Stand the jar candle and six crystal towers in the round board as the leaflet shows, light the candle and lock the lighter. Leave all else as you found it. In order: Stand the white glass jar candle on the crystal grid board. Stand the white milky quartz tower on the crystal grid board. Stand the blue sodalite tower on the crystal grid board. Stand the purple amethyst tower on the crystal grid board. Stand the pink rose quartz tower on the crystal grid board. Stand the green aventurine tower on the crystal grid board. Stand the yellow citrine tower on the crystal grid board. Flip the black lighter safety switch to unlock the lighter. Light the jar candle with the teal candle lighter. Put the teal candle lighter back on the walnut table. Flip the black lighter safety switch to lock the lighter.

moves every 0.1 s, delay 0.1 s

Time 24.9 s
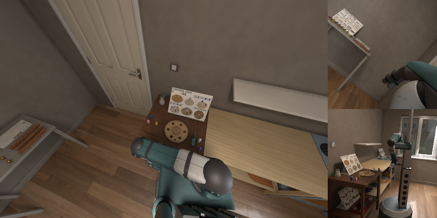C554 R484738283455588516421452539096t515488623i521606624m504606625e476641291 E504554

hold
B500500502
B499500508
B498500516
B497500525
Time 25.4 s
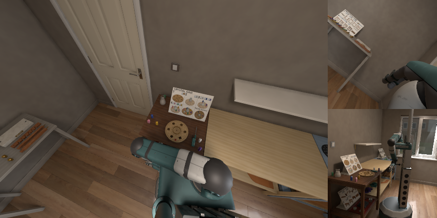C554 R484738283455588516421452539096t515488623i521606624m504606625e476641291 E504554

B495500533
B494500540
R500500499 B494500547
B493500554
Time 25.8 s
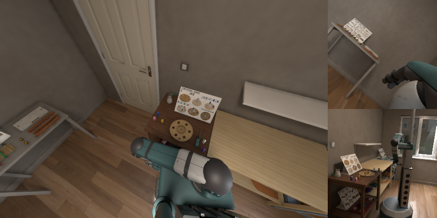C554 R484738283455588516421452539096t515488623i521606624m504606625e476641291 E504554

B492500559
B491499565
B491499570
B490499573
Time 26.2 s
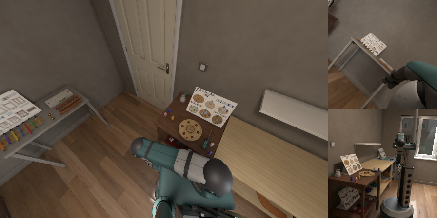C554 R484738283455588516421452539096t515488623i521606624m504606625e476641291 E504554

B490499577
B490499580
B489499582
B489499582
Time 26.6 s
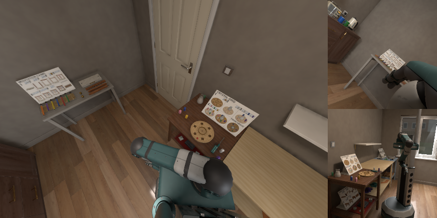C554 R484738283455588516421452539096t515488623i521606624m504606625e476641291 E504554

R500499499 B489499582
B489499582
B489499580
B489499578
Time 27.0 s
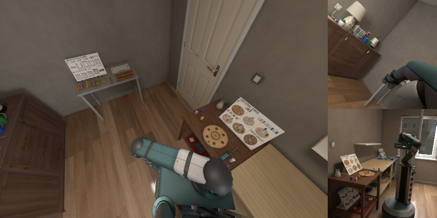C554 R484738283455588516421452539096t515488623i521606624m504606625e476641291 E504554

R500500500500500500500 B490499575
B491499572
B491499567
B492499561
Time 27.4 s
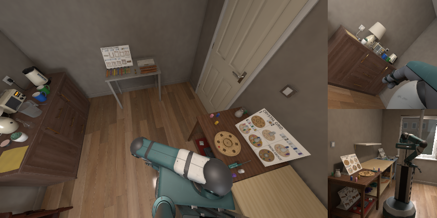C554 R484738283455588516421452539096t515488623i521606624m504606625e475641291 E504554

B493499556
B493499550
B494499543
R501500500 B495499535
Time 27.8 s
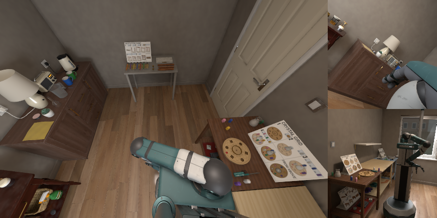C554 R484738283455588516421452539096t515488623i521606624m504606625e475641291 E504554

B497500528
B498500520
B499500513
R500500501
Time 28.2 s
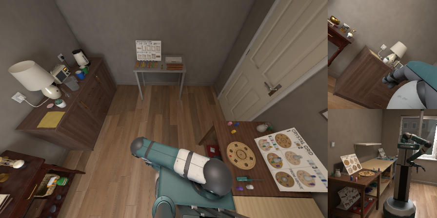C554 R484738283455588516421452539096t515488623i521606624m504606625e476641291 E504554

B507500503
B519500506
B533500511
B544500516
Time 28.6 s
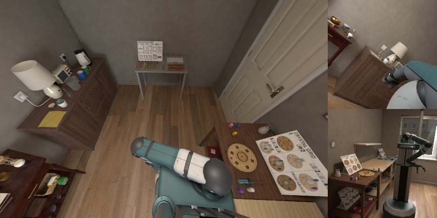C554 R484738284455588517421452539096t515488623i521606624m504606625e476641292 E504554

B552501519
B558501521
R500500499 B562501521
B563501521
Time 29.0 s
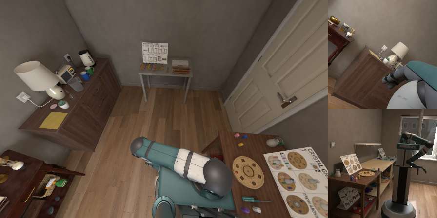C554 R484738283455588516421452539096t515488623i521606624m504606625e476641292 E504554

B561501520
B556501518
B549501516
B539501513
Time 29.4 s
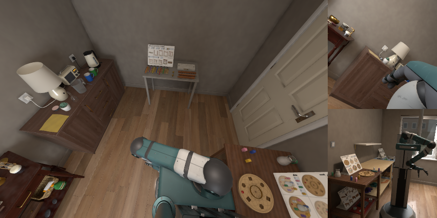C554 R484738283455588516421452539096t515488623i521606624m504606625e475641291 E504554

B527501509
B515500504
hold
hold
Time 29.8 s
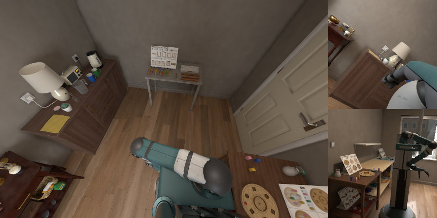C554 R484738283455588516421453539096t515488623i521606624m504606625e475641291 E504554

hold
hold
hold
hold
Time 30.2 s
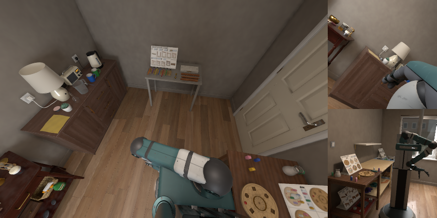C554 R484738283455588516421452539096t515488623i521606624m504606625e476641291 E504554

hold
E494500
E477499
E450498
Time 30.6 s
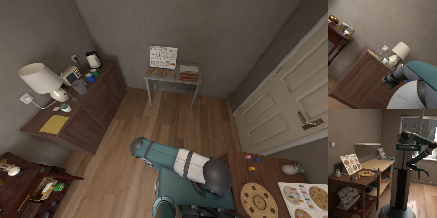C554 R483738282455588515420452536096t515488623i521606624m504606625e474641290 E503554

E420497
E391497
E367496
E349495
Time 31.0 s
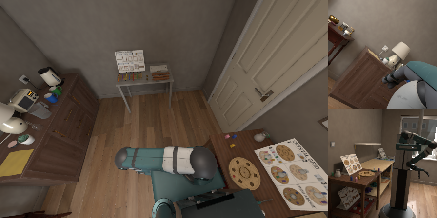C553 R464738269452588495412452501096t515488623i521606624m504606625e453641273 E479554

E338495
E336495
E341495
E354495
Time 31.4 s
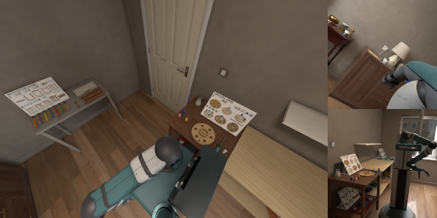C552 R450739233467588466432452444096t515488623i521606624m504606625e439642229 E438552

E375496
E401497
E432498
hold
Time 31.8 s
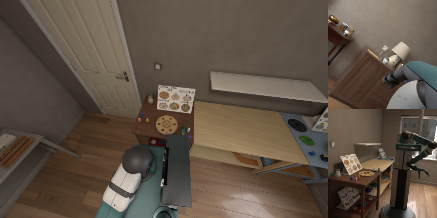C551 R455739207487588454466452419096t515488623i521606624m504606625e448642198 E411551

hold
hold
hold
hold
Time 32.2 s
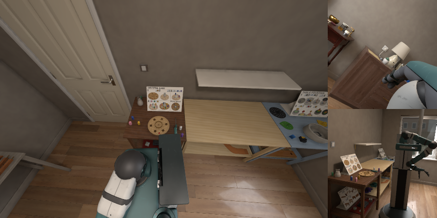C551 R457739205489588453471452417096t515488623i521606624m504606625e450642195 E408551

hold
hold
B503500500
B512500501
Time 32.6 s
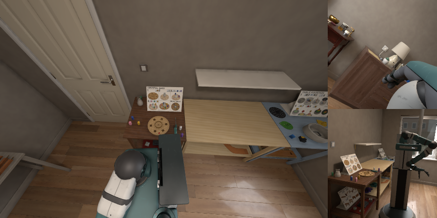C551 R457739205489588453471452417096t515488623i521606624m504606625e449642195 E408551

B527500502
B542500502
B551500503
B554500503
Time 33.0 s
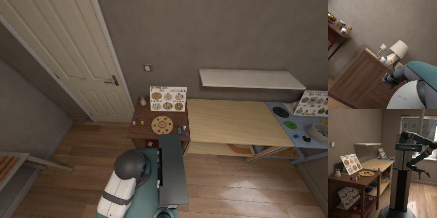C551 R457739205489588453471452417096t515488623i521606624m504606625e450642195 E408551

B552500503
B544500503
B531500502
B516500501
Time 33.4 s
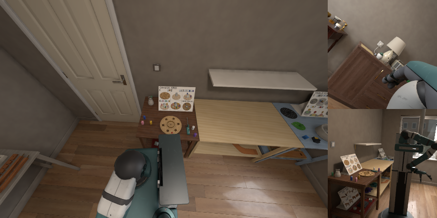C551 R458739205489588453471453417096t515488623i521606624m504606625e451642195 E408551

B505500498
B500500492
B501500485
B502500478
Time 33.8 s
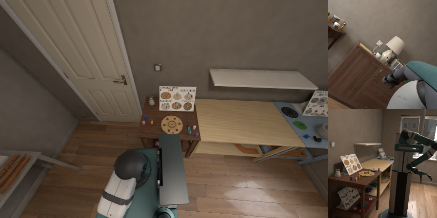C551 R457739205489588453471452417096t515488623i521606624m504606625e449642195 E408551

B503500472
B504500466
B504500461
B505500456
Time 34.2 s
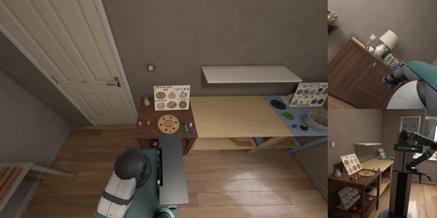C551 R457739205489588453471452417096t515488623i521606624m504606625e449642195 E408551

B506500451
B507500446
R499500501 B507500441
B507500435
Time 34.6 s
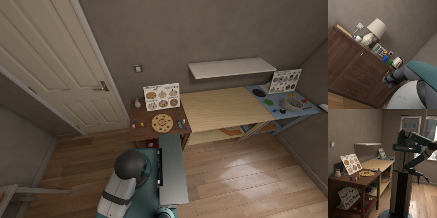C551 R457739205489588454471452417096t515488623i521606624m504606625e449642195 E408551

B508500432
R500500500500500500500 B508500428
R499500500 B509500425
B509499423
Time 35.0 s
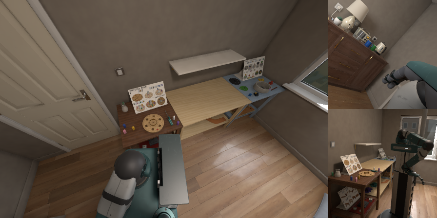C551 R457739205489588454471452417096t515488623i521606624m504606625e449642195 E408551

B510499420
B510499419
B510499416
B509499416
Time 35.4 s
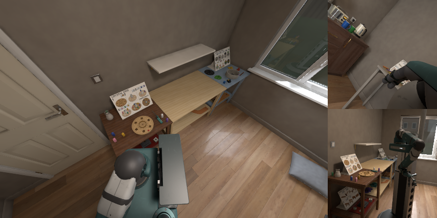C551 R457739205489588454471453417096t515488623i521606624m504606625e449642195 E408551

B510499415
B510499415
B510499417
B510499417
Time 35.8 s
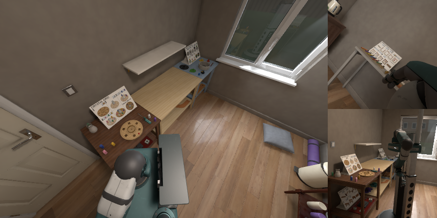C551 R457739205489588454471453417096t515488623i521606624m504606625e449642195 E408551

B510499419
B509499421
B509499423
B509499426
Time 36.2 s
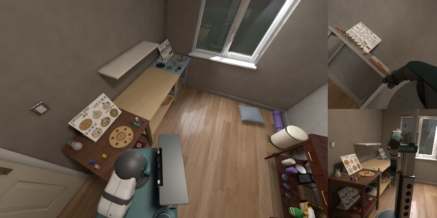C551 R457739205489588454471453417096t515488623i521606624m504606625e449642195 E408551

B508499429
B507499433
B507499438
B507499443
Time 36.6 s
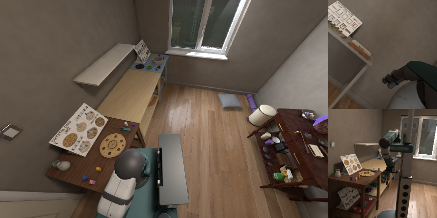C551 R457739205489588454471452417096t515488623i521606624m504606625e449642195 E408551

B507499447
B506499452
B505499458
B504500463
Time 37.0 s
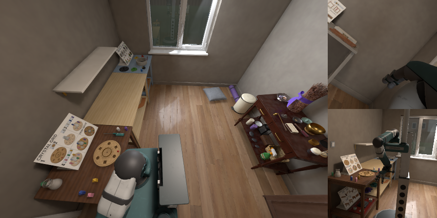C551 R457739205489588454471452417096t515488623i521606624m504606625e450642195 E408551

B503500469
B503500475
R501500500 B502500481
B501500487
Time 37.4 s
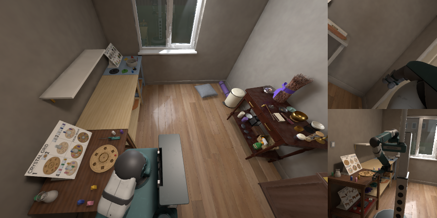C551 R457739205489588454471452417096t515488623i521606624m504606625e450642195 E408551

hold
hold
hold
E503500
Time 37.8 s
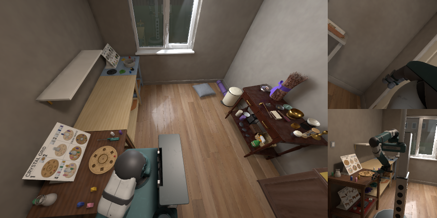C551 R457739205489588454471452417096t515488623i521606624m504606625e450642195 E408551

E520501
E547503
E580505
E610507
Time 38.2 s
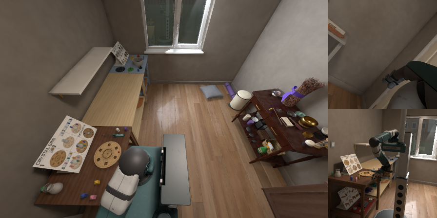C552 R453739213482588456458452423096t515488623i521606624m504606625e444642205 E417552

E634509
E648510
E651510
E643509
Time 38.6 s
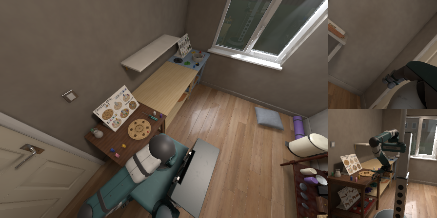C554 R452738246460588474421452461096t515488623i521606624m504606625e440641245 E452554

E624508
E596506
E562504
hold
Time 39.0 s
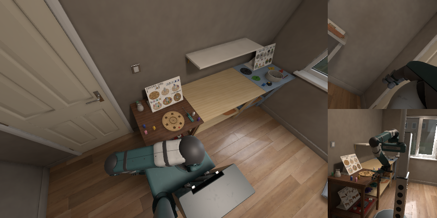C556 R464738269453588495412452501096t515488623i521606624m504606625e453641273 E479556

hold
hold
hold
hold
